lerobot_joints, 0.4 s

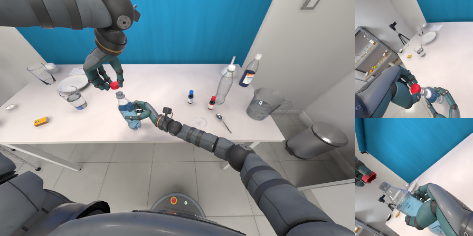R joints 52 -1 -85 65 -138 -13 -81, 429 280 128, -29 96 0, 96 29 3, 48, tips 16 15 124, 21 79 125, 4 79 125, -12 79 121, -28 76 109. L joints -36 145 43 99 102 -102 129, 431 281 278, 0 0 -100, -4 -100 0, 23, tips 15 -28 124, 21 -66 126, 3 -66 125, -12 -60 122, -28 -63 109. Torso joints 657. Camera 129 14 530, 59 9 -80, 16 -99 0
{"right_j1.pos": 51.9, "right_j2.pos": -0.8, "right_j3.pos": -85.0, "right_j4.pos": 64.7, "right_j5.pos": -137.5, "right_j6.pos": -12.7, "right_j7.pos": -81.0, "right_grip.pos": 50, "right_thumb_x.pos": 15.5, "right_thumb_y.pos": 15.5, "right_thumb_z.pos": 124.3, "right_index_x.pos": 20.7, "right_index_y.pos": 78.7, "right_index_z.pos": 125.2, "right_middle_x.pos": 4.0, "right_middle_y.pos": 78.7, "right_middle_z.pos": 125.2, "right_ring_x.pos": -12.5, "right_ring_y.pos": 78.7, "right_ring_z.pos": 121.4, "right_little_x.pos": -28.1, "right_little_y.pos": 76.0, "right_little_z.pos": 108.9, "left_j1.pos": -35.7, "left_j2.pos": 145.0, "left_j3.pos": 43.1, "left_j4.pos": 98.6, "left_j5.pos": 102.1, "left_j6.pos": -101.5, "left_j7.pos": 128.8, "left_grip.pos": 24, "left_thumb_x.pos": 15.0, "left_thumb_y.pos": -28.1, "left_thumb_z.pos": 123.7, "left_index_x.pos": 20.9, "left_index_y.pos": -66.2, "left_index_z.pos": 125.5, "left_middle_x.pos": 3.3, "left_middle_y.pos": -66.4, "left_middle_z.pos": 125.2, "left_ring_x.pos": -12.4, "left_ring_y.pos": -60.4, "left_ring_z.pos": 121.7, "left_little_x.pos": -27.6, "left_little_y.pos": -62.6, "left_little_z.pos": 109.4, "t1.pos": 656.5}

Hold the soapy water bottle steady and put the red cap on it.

{"right_j1.pos": 51.8, "right_j2.pos": -0.8, "right_j3.pos": -85.1, "right_j4.pos": 64.6, "right_j5.pos": -137.6, "right_j6.pos": -12.7, "right_j7.pos": -81.1, "right_grip.pos": 35, "right_thumb_x.pos": 16.7, "right_thumb_y.pos": 42.4, "right_thumb_z.pos": 118.2, "right_index_x.pos": 20.5, "right_index_y.pos": 65.2, "right_index_z.pos": 123.1, "right_middle_x.pos": 4.0, "right_middle_y.pos": 70.9, "right_middle_z.pos": 123.0, "right_ring_x.pos": -12.6, "right_ring_y.pos": 74.8, "right_ring_z.pos": 120.7, "right_little_x.pos": -27.9, "right_little_y.pos": 75.3, "right_little_z.pos": 108.9, "left_j1.pos": -36.6, "left_j2.pos": 144.9, "left_j3.pos": 42.7, "left_j4.pos": 99.1, "left_j5.pos": 101.8, "left_j6.pos": -100.5, "left_j7.pos": 129.9, "left_grip.pos": 9, "left_thumb_x.pos": 17.1, "left_thumb_y.pos": -52.3, "left_thumb_z.pos": 115.6, "left_index_x.pos": 20.0, "left_index_y.pos": -49.3, "left_index_z.pos": 120.3, "left_middle_x.pos": 4.0, "left_middle_y.pos": -57.4, "left_middle_z.pos": 122.1, "left_ring_x.pos": -12.4, "left_ring_y.pos": -61.1, "left_ring_z.pos": 121.7, "left_little_x.pos": -27.6, "left_little_y.pos": -62.5, "left_little_z.pos": 109.4, "t1.pos": 656.3}
